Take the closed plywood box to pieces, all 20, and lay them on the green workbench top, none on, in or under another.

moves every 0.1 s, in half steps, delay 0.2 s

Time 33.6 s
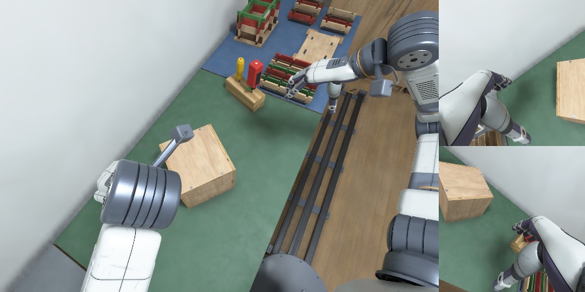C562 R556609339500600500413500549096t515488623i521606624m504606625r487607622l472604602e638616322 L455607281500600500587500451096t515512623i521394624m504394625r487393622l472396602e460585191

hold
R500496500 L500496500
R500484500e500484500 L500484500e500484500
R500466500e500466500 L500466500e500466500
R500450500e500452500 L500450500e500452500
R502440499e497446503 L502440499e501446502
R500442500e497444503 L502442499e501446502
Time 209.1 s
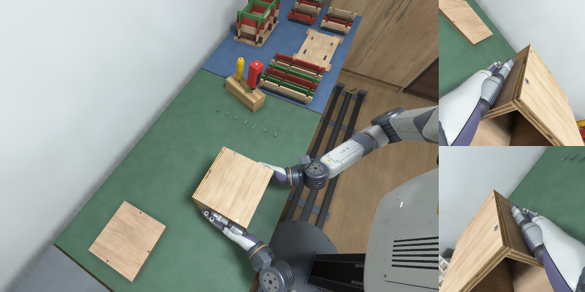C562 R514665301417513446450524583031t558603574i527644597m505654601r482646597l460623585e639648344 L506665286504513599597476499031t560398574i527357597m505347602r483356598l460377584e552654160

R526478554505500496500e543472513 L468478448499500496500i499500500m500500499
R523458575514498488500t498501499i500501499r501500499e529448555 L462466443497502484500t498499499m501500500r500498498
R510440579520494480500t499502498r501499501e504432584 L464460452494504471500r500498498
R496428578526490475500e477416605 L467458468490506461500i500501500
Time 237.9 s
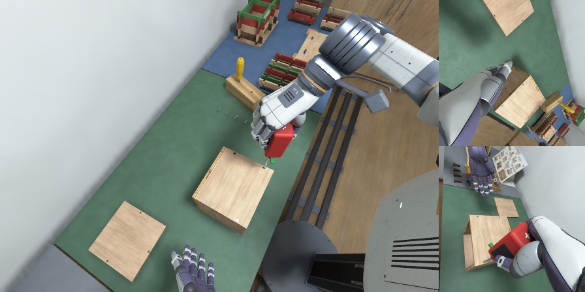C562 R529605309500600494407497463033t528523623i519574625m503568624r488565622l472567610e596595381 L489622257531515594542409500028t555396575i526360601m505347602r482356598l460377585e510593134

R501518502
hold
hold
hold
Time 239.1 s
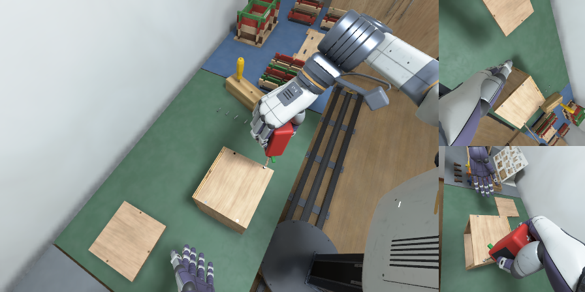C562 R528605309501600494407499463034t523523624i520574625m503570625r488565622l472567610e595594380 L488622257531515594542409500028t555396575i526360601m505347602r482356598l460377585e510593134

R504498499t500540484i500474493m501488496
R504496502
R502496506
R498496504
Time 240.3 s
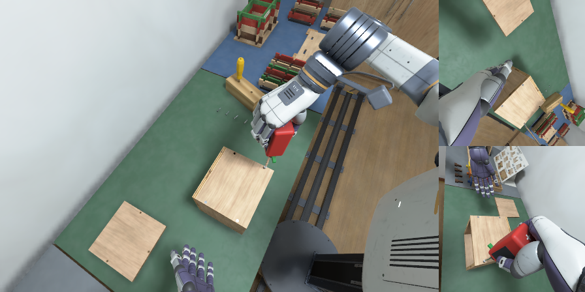C562 R529603309501600494407499463034t525523624i519575626m504570625r488565622l472567610e595593380 L488622257531515594542409500028t555396575i526359601m505347602r482356598l460377585e510593134

R498482501e501486504 Li500497496
R500480500
R501478502
R508480512
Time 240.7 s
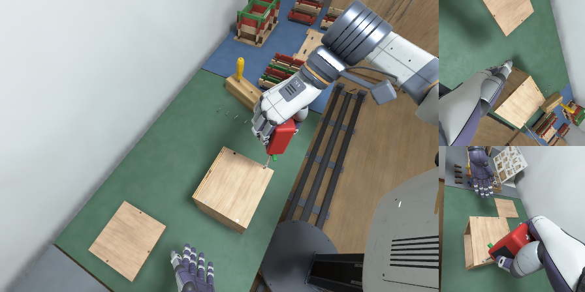C562 R528600309501600494407499463034t527524624i519575626m504570625r488565622l472567610e594591381 L488622257531515594542409500028t555396575i526360601m505347602r482356598l460377585e510592134

R510482523
R510488521
Li500501500
Li501497496
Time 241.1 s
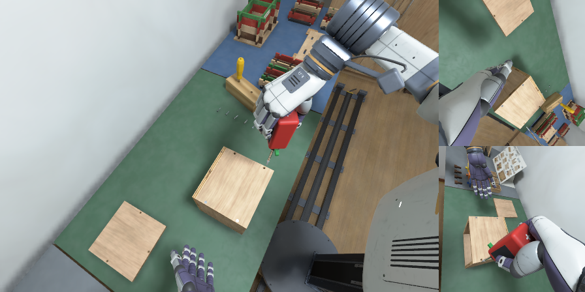C562 R530597313501600494407499463034t527524624i519575626m504569625r488565622l472567610e597590381 L488622257531515594542409500028t555396575i526359601m505347602r482356598l460377585e510592134

R499498498
hold
R502498509500504500500
R509496526500512500500
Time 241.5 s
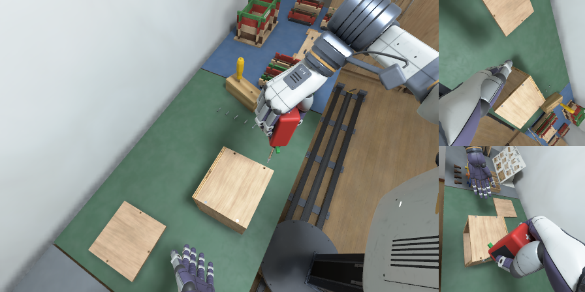C562 R530597313501600494407499463034t527524624i519575626m504569625r488565622l472567610e597590382 L488622257531515594542409500028t555396575i527359601m505347602r482355598l460377585e510592134

R522500553500520500500 Li500501500
R531512576500526500500 Li500497496
R537530589500526500500
R538548594500520500500
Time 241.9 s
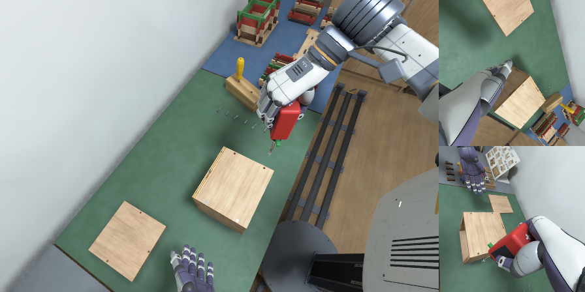C562 R533598321500600494404499473034t527524624i519575626m504569625r488565622l472567610e607589383 L488622257531515594542409500028t555396575i526361602m505347602r482355598l460377585e510592134

R536560591500516500500
R534566589500514500500 Li500501500
R533566588501514502500t500538484m500489496 Li500497496
R533564588503514500500
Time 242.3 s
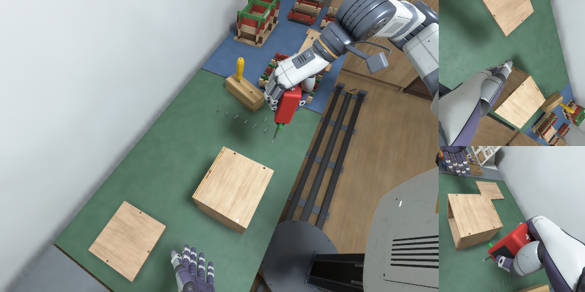C562 R541610340500600494401499486034t527524624i519575626m504569625r488565622l472567610e633589382 L488622257531515594542409500028t555396575i526361602m505347602r482355598l460377585e510592134

R533564588502514499500
R533564588500514500500
R533566588500514500500 Li500501500
R534566589501514502500
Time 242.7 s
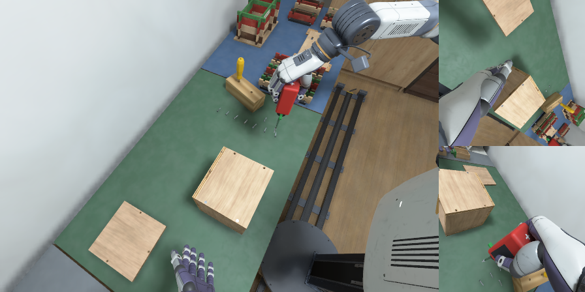C562 R547623357499600494400499495033t528524624i519574626m503569625r488565622l472567610e651581376 L488622257531515594542409500029t555396575i526359600m505347602r482355598l460377585e510592134

R536566588501514502500 Li501497496
R536564588501514502500
R533562585502512499500
R530560577502512499500
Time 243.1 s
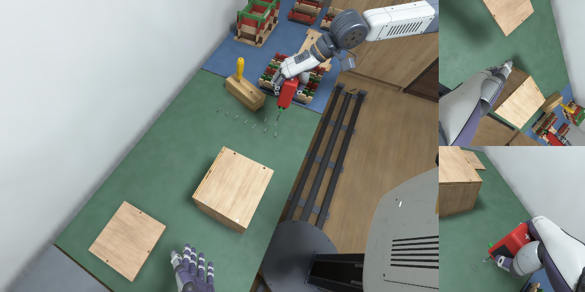C562 R553634372498600495400498503033t528524624i519574626m503569625r488565622l472567610e659573372 L488622257531515594542409500028t555396575i526360602m505347602r482355598l460377585e510592134

R524556561500510500500
R514548535 Li500497496
R506536516
R500522503
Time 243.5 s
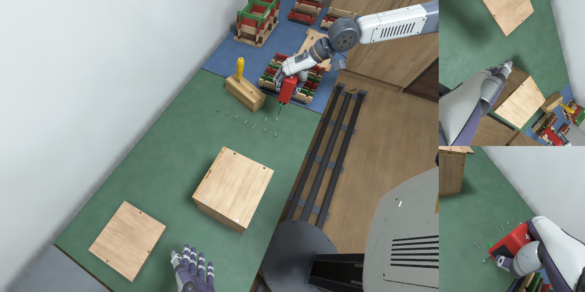C562 R557645384498600495400499509033t528524624i519574626m503568625r488565622l472567610e659572372 L488622258531515594542409501028t555396575i527360601m505347602r482356598l460377585e510592134

R498512494
R494504487t497538484
R490502479
R486502475
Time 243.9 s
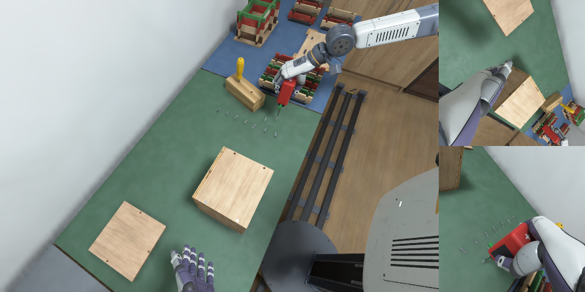C562 R557649383498600495400498509033t528524624i519574626m503568625r488565622l472567610e658574372 L488622257531515594542409500028t555396575i526360601m505347602r482356598l460377585e510592134

R485502473
R482502470
R481500469
R481492469
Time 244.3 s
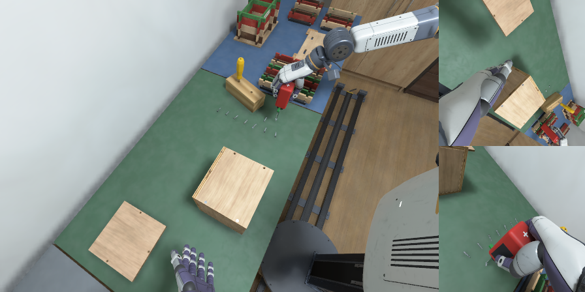C562 R554649379498600495400499509033t528524624i519574626m503568624r488565622l472567610e657575373 L488622257531515594542409500028t555396575i526360601m505347602r482355598l460377585e510592134

R481474466
R477448461
R481442463
R489460478
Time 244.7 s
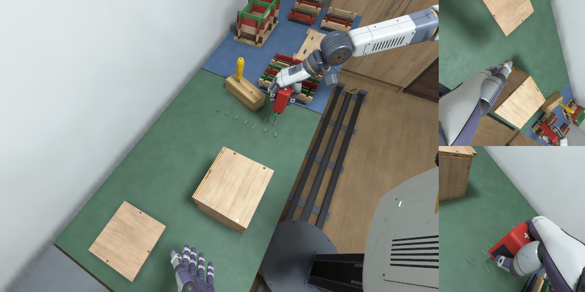C562 R551645373498600495400499509033t528524624i519574626m503568624r488565622l472567610e656577374 L488622258531515594542409500028t555396575i526360601m505347602r482356598l460377585e510592134

hold
hold
hold
hold
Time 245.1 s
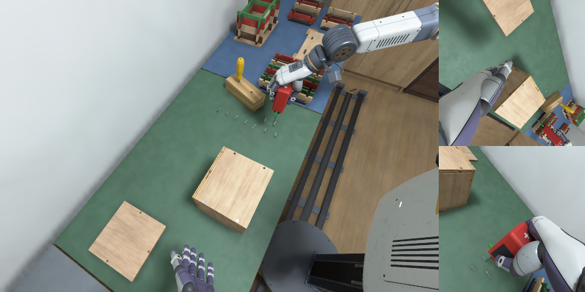C562 R549641370498600495400499509033t528524624i519574626m503568624r488565622l472567610e655577374 L488622257531515594542409500028t555396575i526360601m505347602r482356598l460377585e510592134

Rt496538484
R495490491
R485476479
R468458459
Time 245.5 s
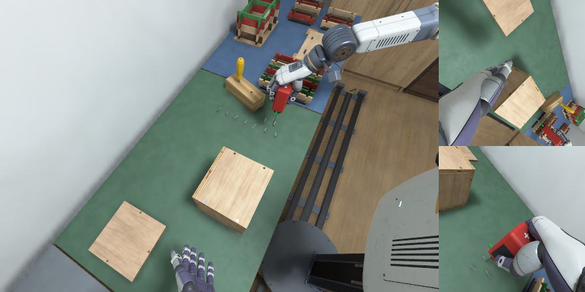C562 R549640370498600495400499509033t527524624i519575626m503569625r488565622l472567610e655578374 L488622257531515594542409500028t555396575i526359601m505347602r482355598l460377585e510592134

R456442443
R446432431498500501500
R445426426e423548527
R443426428e404544527
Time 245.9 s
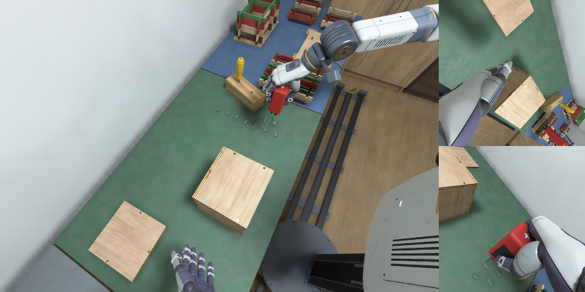C562 R540629359498600495400498509033t527524624i519575626m503569625r488565622l472567610e648584377 L488622257531515594542409500028t555396575i526359601m505347602r482356598l460377585e510592134

R445426426498500501500
R442426426
R445426426497500500500 Li500501500
R442426423497500500500 Li500497496
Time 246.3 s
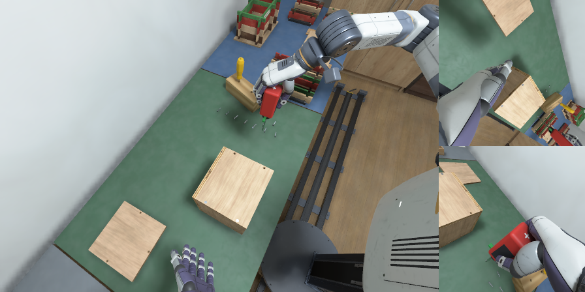C562 R531617347497600494401498510033t527524624i519575626m503569625r488565622l472567610e629592382 L488622258531515594542409500028t555396575i526359601m505347602r482355598l460377585e510592134

R442428423
R438440419498500501500
R434456414
R430476410
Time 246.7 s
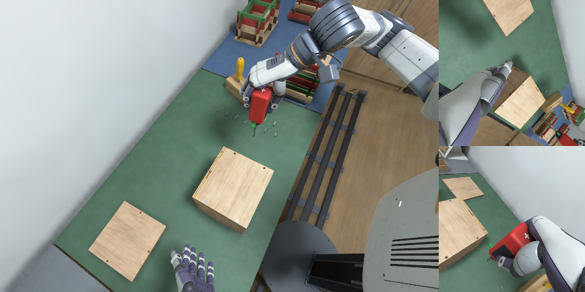C562 R520604332497600493401498510033t527524624i519575626m503569625r488565622l472567610e603593382 L488622257531515594542409501028t555396575i526359601m505347602r482356598l460377585e510592134

R429490405e377490461
R429496405e387488455 Li500501500
R429498405498500501500e391490446 Li501497496
R429498405e397490441
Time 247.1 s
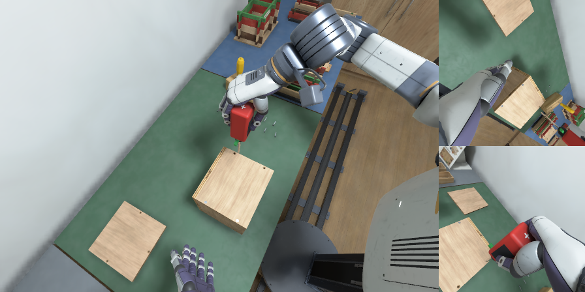C562 R506601315497600492401498510033t527524624i519575626m503569625r488565622l472567610e579591375 L488622257531515594542409500028t555396575i526360601m505347602r482355598l460377585e510592134

R430500407
R429496408
R433498413
R445504426 Li500501500
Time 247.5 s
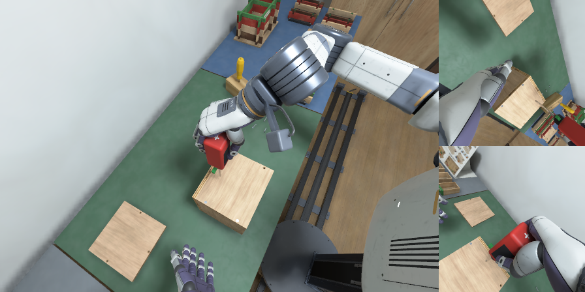C562 R491601295497600492401498510033t527524624i519575626m503569625r488565622l472567610e560589363 L488622257531515594542409500029t555396575i527359600m505347602r482355598l460377585e510593134

R464512449 Li500497496
R481516474
hold
R500502500
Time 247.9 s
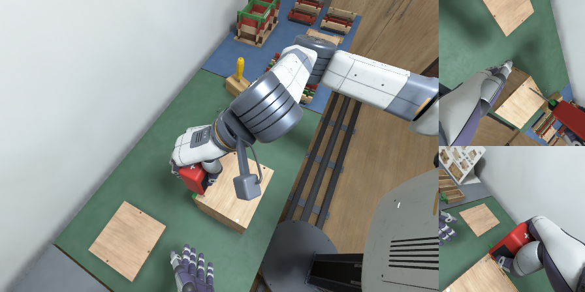C562 R484604286497600492401498510033t527524624i519575626m503569625r488565622l472567610e551589354 L488622257531515594542409500028t555396575i526359601m505347602r482355598l460377585e510593134

Li500501500
Li500497496
hold
R506502495
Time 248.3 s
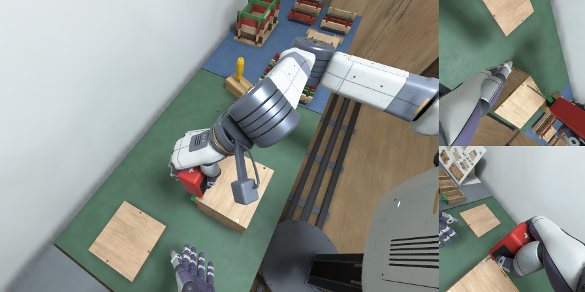C562 R484604286496600492401497510033t527524624i519575626m503569625r488565622l472567610e550589353 L488622257531515594542409500028t555396575i526361602m505347602r482355598l460377585e510593134

R512506490
R511508488 Li500501500
R506508492
R502506496 Li501497496
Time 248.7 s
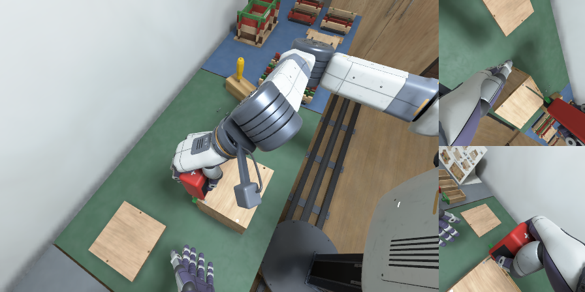C562 R486605284496600492401497510033t527524624i519575626m503569625r488565622l472567610e550590353 L488622257531515594542409500028t555396575i526360601m505347602r482355598l460377585e510593134

R502506499
R501506502
R501508502
R501512502
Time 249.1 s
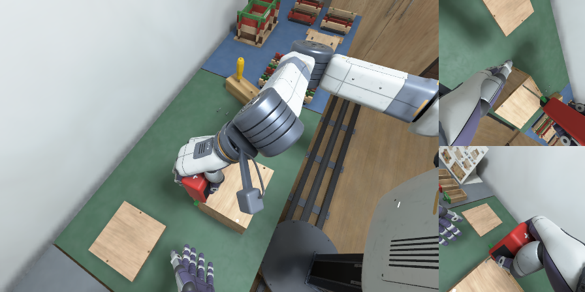C562 R486607284496600492401497510033t527524624i519575626m503569625r488565622l472567610e550591353 L488622257531515594542409500028t555396575i527360601m505347602r482355598l460377585e510593134

R500516500 Li500497496
R500522500
R500526500
R500528500
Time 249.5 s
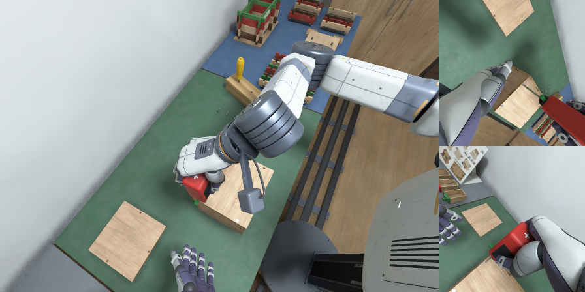C562 R486608284496600492401496510033t527524624i519575626m503569624r488565622l472567610e551592353 L489622257531515594542409500028t555396575i526360601m505347602r482356598l460377585e510593134

R499530498t492537485i502473492m502492498
Rt489537485
hold
hold
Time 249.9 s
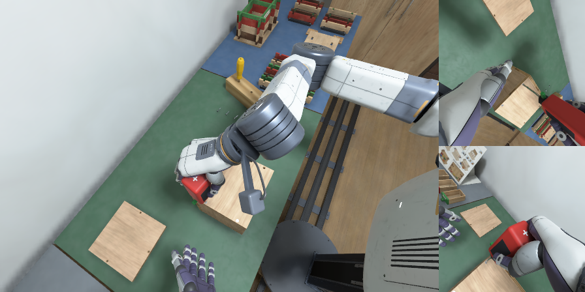C562 R486609284494599491401495511031t533525623i517574625m504566623r488565622l472567610e551593353 L489622257531515594542409500028t555396575i526360601m505347602r482355598l460377585e510593134

hold
R500528500
R500528500
R500528500
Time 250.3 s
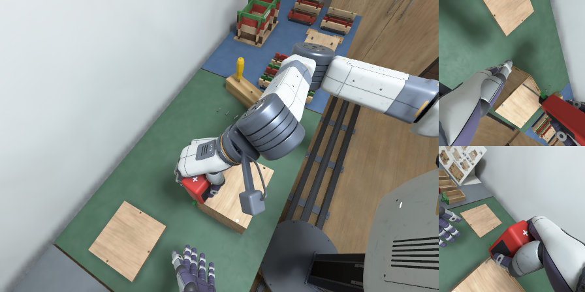C562 R486608284494599491401495511031t533525623i517574625m504566624r488565622l472567610e551593353 L489622257531515594542409500028t555396575i526360601m505347602r482355598l460377585e510593134

hold
R500528500
R500528500
hold
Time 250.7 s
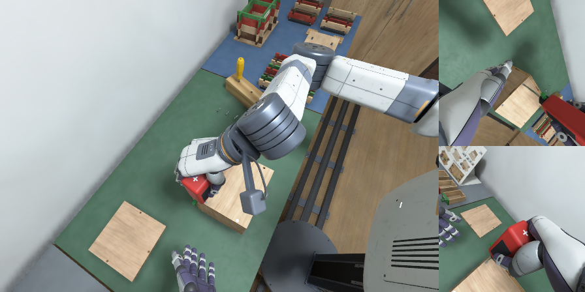C562 R486608284494599491401495511031t533525623i517574625m504566624r488565622l472567610e551593353 L489622257531515594542409500028t555396575i526360601m505347602r482355598l460377585e510593134

hold
hold
R497528500
R497526500
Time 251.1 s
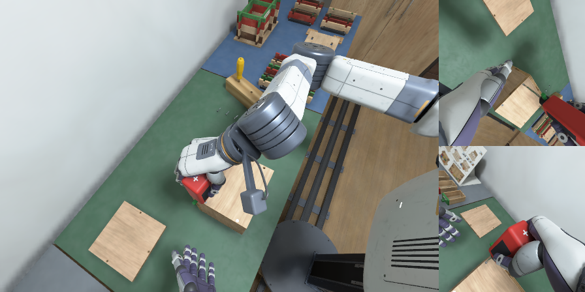C562 R486608284494599491401495511031t533525623i517574625m504567624r488565622l472567610e551593353 L489622257531515594542409500028t555396575i526360601m505347602r482356598l460377585e510593134

hold
R498526501
hold
R498526501
